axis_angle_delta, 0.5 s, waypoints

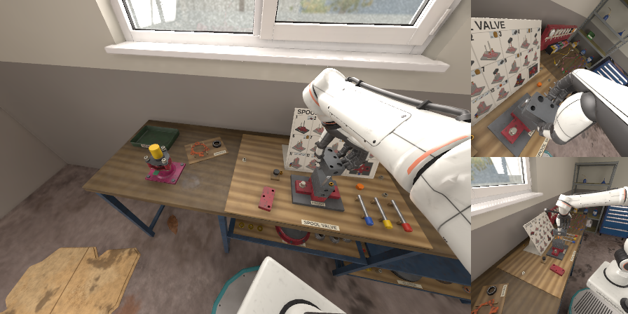R 524 148 266, 0 0 -100, 64 -77 0, 49, tips 22 32 176, 30 103 178, 5 102 178, -18 102 173, -39 100 155. Base. Camera 7 204 687, 56 40 -73, 58 -82 0

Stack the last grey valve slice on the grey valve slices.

position: 3.7 -4.4 -0.6; rotation: -0.08 -0.01 -1.00 14.1; gripper: 3.5; thumb: -0.1 3.8 -1.2; index: -0.1 -2.2 -0.6; middle: 0.0 -1.1 -0.3; ring: 0.1 -0.5 -0.1; little: 0.0 0.0 0.0
base: 0.0 0.0 0.0
